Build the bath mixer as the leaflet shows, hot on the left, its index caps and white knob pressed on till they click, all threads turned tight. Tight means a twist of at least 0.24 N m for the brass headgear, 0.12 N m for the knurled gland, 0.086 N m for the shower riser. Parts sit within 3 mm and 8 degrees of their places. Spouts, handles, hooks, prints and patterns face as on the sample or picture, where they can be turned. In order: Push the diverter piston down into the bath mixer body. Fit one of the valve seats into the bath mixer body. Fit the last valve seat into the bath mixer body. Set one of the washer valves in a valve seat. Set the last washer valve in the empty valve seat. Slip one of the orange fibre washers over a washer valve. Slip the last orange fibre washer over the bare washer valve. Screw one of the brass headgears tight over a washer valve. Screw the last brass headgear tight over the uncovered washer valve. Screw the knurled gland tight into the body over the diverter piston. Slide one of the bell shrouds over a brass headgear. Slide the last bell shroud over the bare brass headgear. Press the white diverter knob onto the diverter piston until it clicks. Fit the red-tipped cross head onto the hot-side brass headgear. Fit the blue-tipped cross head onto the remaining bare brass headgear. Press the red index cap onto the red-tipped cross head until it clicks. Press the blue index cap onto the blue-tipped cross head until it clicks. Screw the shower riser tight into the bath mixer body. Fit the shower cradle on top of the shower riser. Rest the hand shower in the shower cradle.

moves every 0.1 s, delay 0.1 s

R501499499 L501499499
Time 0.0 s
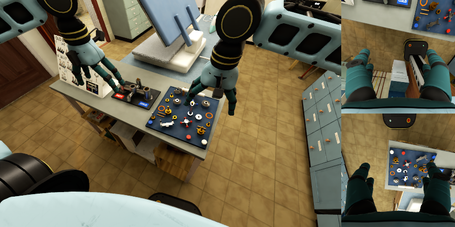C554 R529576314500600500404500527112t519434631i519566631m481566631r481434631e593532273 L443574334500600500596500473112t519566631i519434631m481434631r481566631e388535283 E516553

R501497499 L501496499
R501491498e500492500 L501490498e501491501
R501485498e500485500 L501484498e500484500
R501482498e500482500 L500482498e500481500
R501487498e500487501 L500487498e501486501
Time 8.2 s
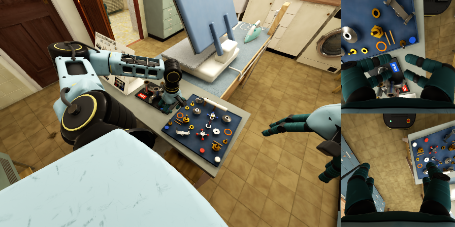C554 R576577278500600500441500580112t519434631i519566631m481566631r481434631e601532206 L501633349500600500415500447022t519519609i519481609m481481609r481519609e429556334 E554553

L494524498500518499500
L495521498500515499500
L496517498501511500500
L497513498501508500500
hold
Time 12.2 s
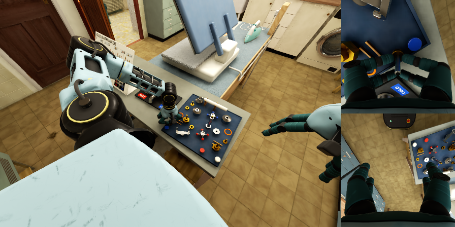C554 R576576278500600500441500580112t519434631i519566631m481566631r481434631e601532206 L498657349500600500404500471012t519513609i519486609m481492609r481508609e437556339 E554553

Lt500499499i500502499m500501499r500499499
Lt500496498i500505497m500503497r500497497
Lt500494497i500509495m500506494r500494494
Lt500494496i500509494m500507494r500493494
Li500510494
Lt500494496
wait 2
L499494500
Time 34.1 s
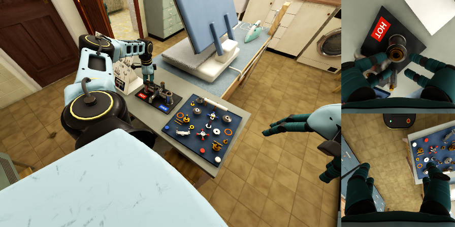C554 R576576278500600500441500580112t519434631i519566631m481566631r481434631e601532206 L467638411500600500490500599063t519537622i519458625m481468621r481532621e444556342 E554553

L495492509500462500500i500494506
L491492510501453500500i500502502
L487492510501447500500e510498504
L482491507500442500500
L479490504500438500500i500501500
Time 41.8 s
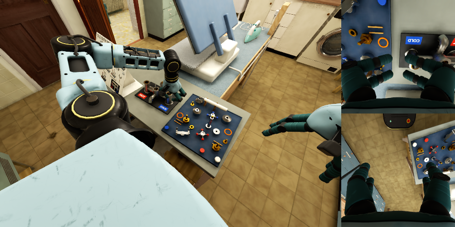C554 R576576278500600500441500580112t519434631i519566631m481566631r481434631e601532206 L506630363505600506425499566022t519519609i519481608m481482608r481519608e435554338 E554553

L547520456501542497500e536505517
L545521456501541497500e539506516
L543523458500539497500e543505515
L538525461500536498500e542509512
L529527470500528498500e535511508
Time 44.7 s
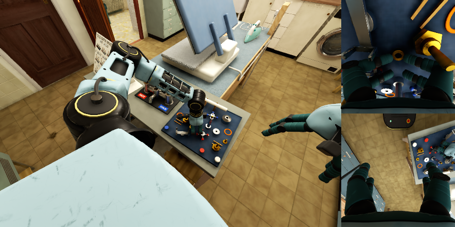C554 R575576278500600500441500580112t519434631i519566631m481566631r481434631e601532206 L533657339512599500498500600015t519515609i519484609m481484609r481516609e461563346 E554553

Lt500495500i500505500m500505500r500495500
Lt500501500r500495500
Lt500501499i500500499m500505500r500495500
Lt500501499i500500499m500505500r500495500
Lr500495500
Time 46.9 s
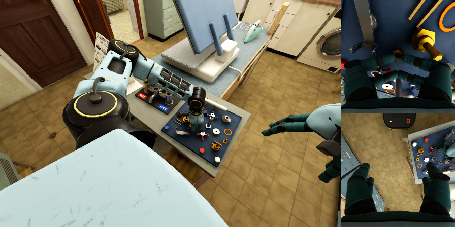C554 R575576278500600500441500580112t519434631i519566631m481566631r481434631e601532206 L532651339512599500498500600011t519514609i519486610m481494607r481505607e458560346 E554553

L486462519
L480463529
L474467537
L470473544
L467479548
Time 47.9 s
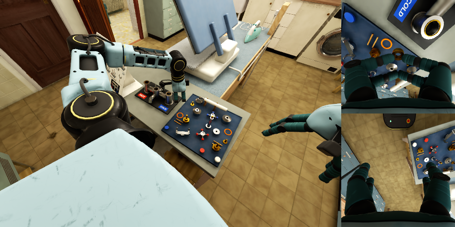C554 R576576278500600500441500580112t519434631i519566631m481566631r481434631e601532206 L510632373512599499498501600011t519513609i519486610m481494607r481505607e438554340 E554553

L476502533
L482503524
L488504517
L493502509
L497501503
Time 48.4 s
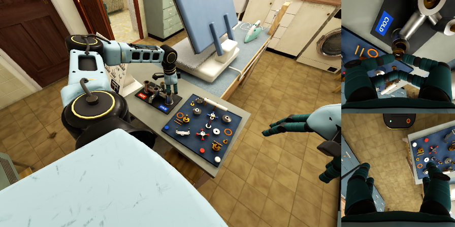C554 R576576278500600500441500580112t519434631i519566631m481566631r481434631e601532206 L502634384512599499498501600011t519514609i519486609m481494607r481505607e438554340 E554553

L499500500501500500500
hold
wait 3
L500501498
L500504498
L500507498
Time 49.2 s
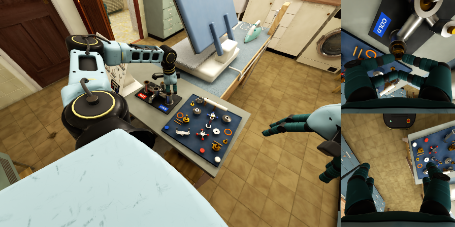C554 R576576278500600500441500580112t519434631i519566631m481566631r481434631e601532206 L502634384512599500498500600011t519514609i519486609m481494607r481505607e438555340 E554553

L500508498
L500507498
L499506498
hold
hold
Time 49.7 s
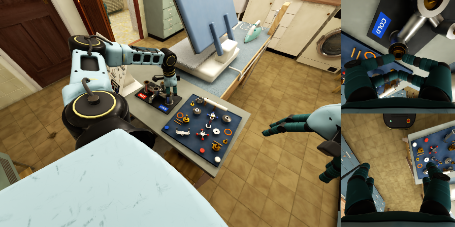C554 R576576278500600500441500580112t519434631i519566631m481566631r481434631e601532206 L502637384512599500498500600011t519514609i519486609m481494607r481505607e439555340 E554553

hold
hold
L499502500500492500500
L499502501500485500500
L499502502500480500500
L499502502500478500500
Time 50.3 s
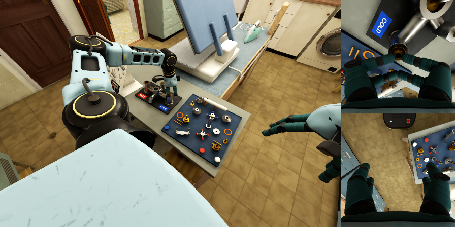C554 R576576278500600500441500580112t519434631i519566631m481566631r481434631e601532206 L502638385512599502489500599011t519514609i519487609m481494607r481505607e439555341 E554553

L499502502500477499500
L498502502500477499500
L498502502500477499500
L497502502500477500500
L497502502500476500500
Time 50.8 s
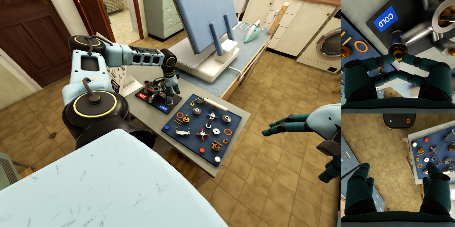C554 R575576278500600500441500580112t519434631i519566631m481566631r481434631e601532206 L502638387511599505458500591010t519514609i519487609m481494607r481505607e439555340 E554553

L497502502500476500500
L497503502500476500500
L497503501500477500500
L496503501500477500500
L496503501500477499500
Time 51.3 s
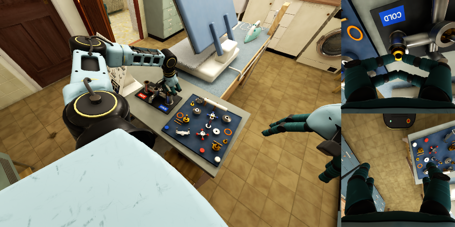C554 R576576278500600500441500580112t519434631i519566631m481566631r481434631e601532206 L501638388508599509430500572010t519514609i519487609m481494607r481505607e439555341 E554553

L496503500500476499500
L496503500500476499500
L496503500500477500500
L496503500500477500500t500494496i500509495
L496503500500477500500
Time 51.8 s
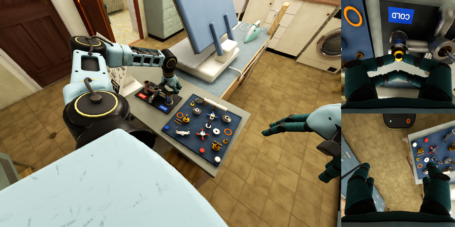C554 R575576278500600500441500580112t519434631i519566631m481566631r481434631e601532206 L500638389506599511411500546011t519514609i519487608m481494607r481505607e439556341 E554553

L495503499500476500500
Re499500501 L495503499500476500500e503497502
L495503499500476500500
L496503499501477500500
L496503499501477500500t500493495i500508497
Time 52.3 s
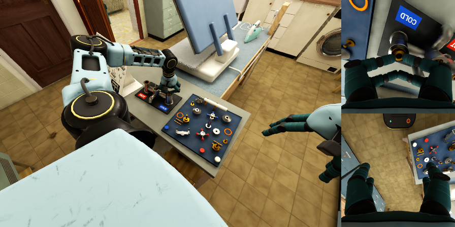C554 R576576278500600500441500580112t519434631i519566631m481566631r481434631e601532206 L498638390502599511401500514011t519515609i519488607m481494607r481505607e440555341 E554553

L496503498500477500500
L496504498500476500500
L496504498500476500500
L496504498500476500500
L496504498500476500500
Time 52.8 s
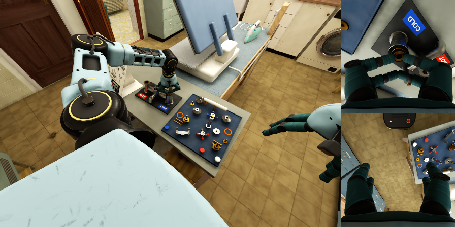C554 R576576278500600500441500580112t519434631i519566631m481566631r481434631e601532207 L496638390498599511402500481012t519515609i519487608m481494607r481505607e440555342 E554553

L496504498501477501500
L496504498501477501500
L496504498501478501500
L496504499500484500500
L497503500500491500500
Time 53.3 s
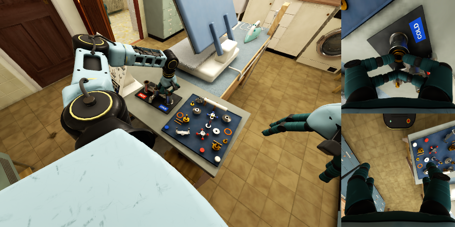C554 R576576278500600500441500580112t519434631i519566631m481566631r481434631e601532207 L495639389494599511413500451011t519515608i519487608m481494607r481505607e441555342 E554553

hold
L498503500
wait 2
L498501500t500496498i500504498m500503498r500497498
L498500500t500500501i500501500m500501500r500501500
Lt500502500i500498500m500498500r500502500
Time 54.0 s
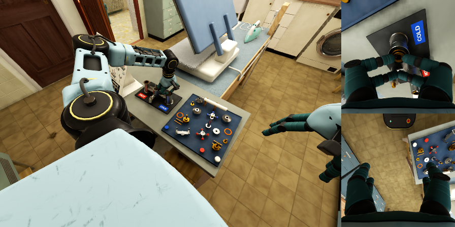C554 R576576278500600500441500580112t519434631i519566631m481566631r481434631e601532207 L495639389494599510415500447011t519514608i519487608m481494608r481506608e441555342 E554553

L498499500t500505500i500495500m500496500r500504500
L499498500t500511501i500489500m500485500r500515500
L500497499500501500500t500522511i500476510m500475509r500525509
L502495499500503500500t500526520i500468523m500465523r500535523
L504494500499505500500t500522520i500475521m500474521r500526521
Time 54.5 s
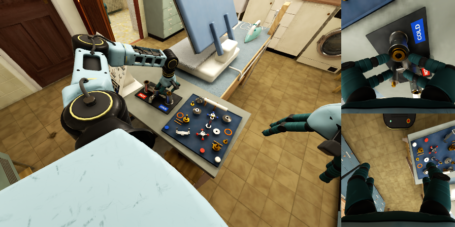C554 R576576278500600500441500580112t519434631i519566631m481566631r481434631e601531206 L495638389494599510415500448051t519535619i519468618m481473617r481528617e441555341 E554553

L506493501499508500500
L508492502498511500500m500491505r500509505
L509492502498513499500
L511491501498515499500
L512492500498516499500
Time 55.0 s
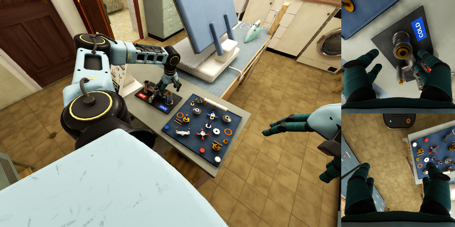C554 R576576278500600500441500580112t519434631i519566631m481566631r481434631e601531206 L498636390496600508408499462078t519547631i519453631m481453631r481547631e442555342 E554553

L513492500497517500500
L513492499497518500500
L514493498497519499500
L513494497497518499500
L513495496497517499500
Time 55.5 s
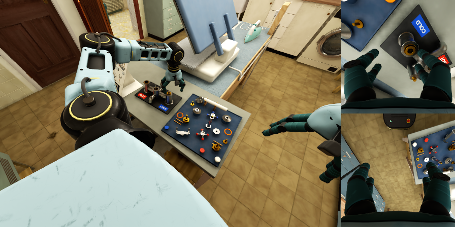C554 R575576278500600500441500580112t519434631i519566631m481566631r481434631e601531206 L504633390498600504401499487078t519547631i519453631m481453631r481547631e446555343 E554553

L512496494498516499500
L511497494498515500500
L509498494498513500500
L508499494498511500500
L506499495499508499500
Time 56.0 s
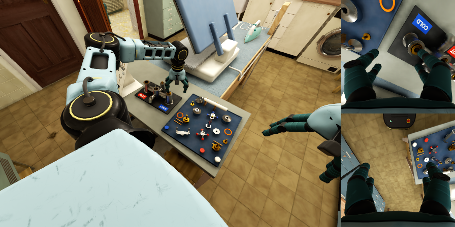C554 R575576278500600500441500580112t519434631i519566631m481566631r481434631e601531206 L508632388499600501400499508078t519547631i519453631m481453631r481547631e449555344 E554553

L504499496499506499500
hold
hold
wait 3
L501502498
L502505498
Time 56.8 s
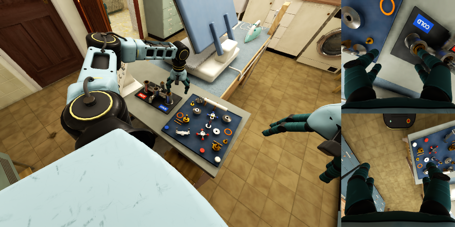C554 R575576278500600500441500580112t519434631i519566631m481566631r481434631e601531206 L510632387500600500401500514078t519547631i519453631m481453631r481547631e450555344 E554553

L500507499
L498508500
L497508500
L497510500
L498512500
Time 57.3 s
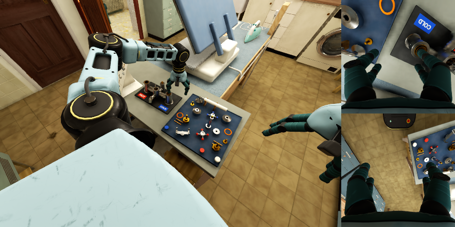C554 R575576278500600500441500580112t519434631i519566631m481566631r481434631e601531206 L510634388500600500401500513077t519546631i519453631m481453631r481547631e450556345 E554553

L498515500
L498516501t500503500
L497517501e505501502
L497519501
L496520502t500503501
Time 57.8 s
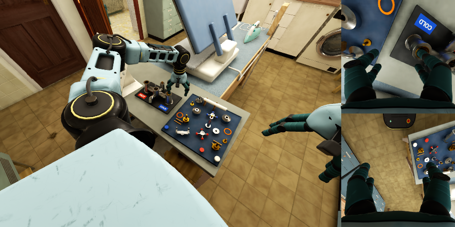C554 R575576278500600500441500580112t519434631i519566631m481566631r481434631e600532208 L510637389498600500401498513077t519546630i519453631m481453631r481547631e453556347 E554553

L496520502
L496518502t499503502
L496518502
L495517502
Lt500498502
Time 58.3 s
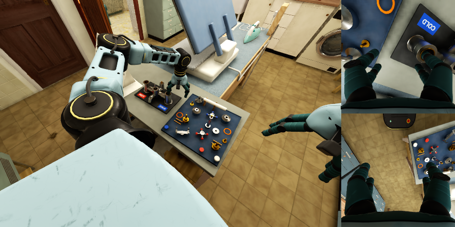C554 R575576278500600500441500580112t519434631i519566631m481566631r481434631e600532208 L510640389496600500401496513082t518551630i519453631m481453631r481547631e455557348 E554553

Lt500497502
Lt500496502
Lt500495502
Lt500494502
Lt500493502
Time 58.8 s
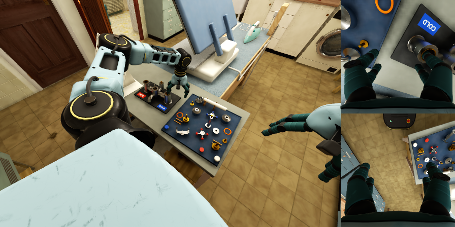C554 R575576278500600500441500580112t519434631i519566631m481566631r481434631e600532208 L510640389495600500401495513083t518551631i519453631m481453631r481547631e456557348 E554553

L496517502t500492502
L495518502t500491502
Lt500490502
Lt501489503
Lt501488503
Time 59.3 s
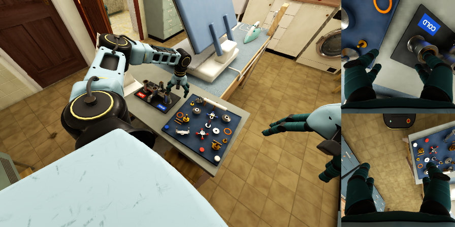C554 R576576279500600500441500580112t519434631i519566631m481566631r481434631e600532208 L509640390494600500401494514083t518551630i519453631m481453631r481547631e456557348 E554553

Lt501487503
Lt501486503
Lt501485503
Lt501484503
L499514500t501483502
L501502499t501482502
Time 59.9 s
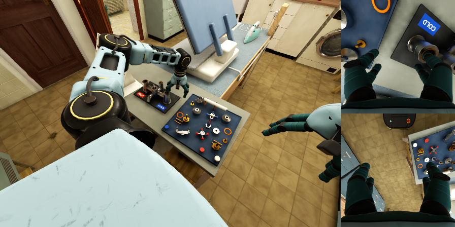C554 R576576278500600500441500580112t519434631i519566631m481566631r481434631e601532208 L509640390494600500401494514083t518552631i519453631m481453631r481547631e456557348 E554553

L503490497t501481502
L503479497t501481502
L503473497t501482501
L504474496
hold
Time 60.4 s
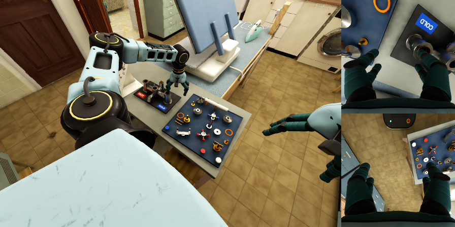C554 R576576277501600499441501580112t519434631i519566631m481566631r481434631e602531205 L509635387499600500401499514075t519544633i519453631m481453631r481547631e452555343 E554553

Lt500498499
Lt499511499
Lt499513499
Lt499510499
Lt500505499
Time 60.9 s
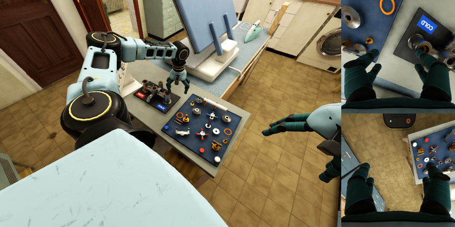C554 R575576278500600500441501580112t519434631i519566631m481566631r481434631e601531206 L509632388500600500401500514076t519545631i519453631m481453631r481547631e450554344 E554553

hold
Lt500501500
hold
L497500500
L495500500
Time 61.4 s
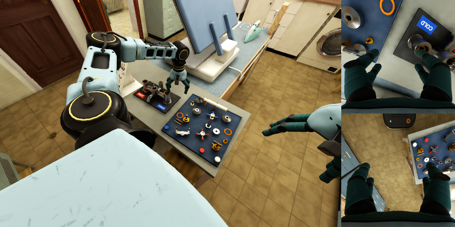C554 R575576278500600500441500580112t519434631i519566631m481566631r481434631e601531206 L509632388500600500401500514078t519547631i519453631m481453631r481547631e450555345 E554553

L492500501
L492500501
L493502501
L495505500
L497507499
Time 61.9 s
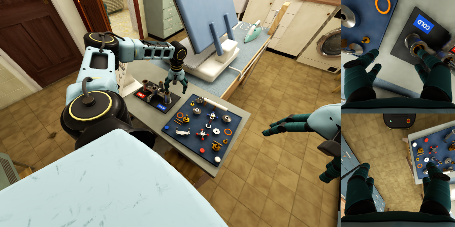C554 R575576278500600500441500580112t519434631i519566631m481566631r481434631e601531206 L507633389500600500401500514078t519547631i519453631m481453631r481547631e448555344 E554553

L499508499
L500508499
L500508499
L500508498
L500511499
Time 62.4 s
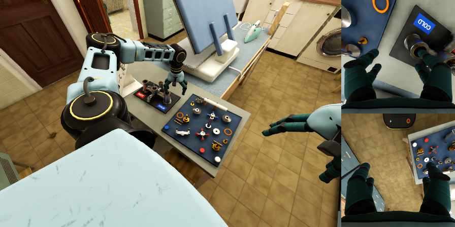C554 R575576278500600500441500580112t519434631i519566631m481566631r481434631e601532206 L507635389500600500401500514079t519548631i519453631m481453631r481547631e449555345 E554553

L500513499
L499515500
L498515500t500496501
Lt500495502
Lt501494502
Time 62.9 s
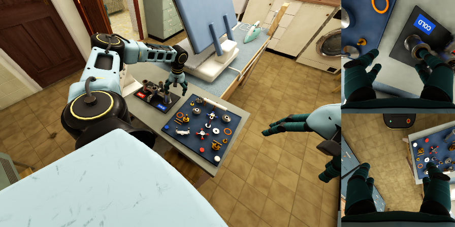C554 R576576278500600500441500580112t519434631i519566631m481566631r481434631e600532208 L507637390497600500401497514081t518550630i519453631m481453631r481547631e452556346 E554553

Lt501494502
Lt501493502
Lt501493503
L499509500t500492503
L498506500
